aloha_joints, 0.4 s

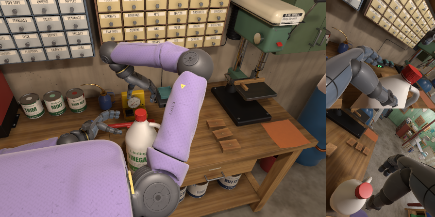R joints 138 34 -128 99 112 -109 152, 432 -298 420, 0 6 -100, -26 -96 -6, 70, tips 16 -3 106, 26 83 107, 7 83 107. L joints 62 6 -83 101 -1 -44 145, 431 -201 305, 1 -96 -26, -100 -1 0, 83, tips 17 11 104, 26 -92 107, 7 -92 107. Torso joints 505. Camera -219 -194 918, 73 -22 -64, -26 -97 4
[1.090, 0.111, -1.450, 1.755, -0.015, -0.759, 2.529, 1.00, 0.017, 0.011, 0.104, 0.026, -0.092, 0.107, 0.007, -0.092, 0.107, 2.403, 0.587, -2.230, 1.725, 1.949, -1.904, 2.656, 0.85, 0.016, -0.003, 0.106, 0.026, 0.083, 0.107, 0.007, 0.083, 0.107, 0.505]

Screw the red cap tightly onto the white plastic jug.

[1.096, 0.145, -1.448, 1.791, -0.005, -0.761, 2.528, 1.00, 0.017, 0.011, 0.104, 0.026, -0.092, 0.107, 0.007, -0.092, 0.107, 2.422, 0.583, -2.228, 1.721, 1.946, -1.913, 2.621, 0.85, 0.016, -0.003, 0.106, 0.026, 0.083, 0.107, 0.007, 0.083, 0.107, 0.505]
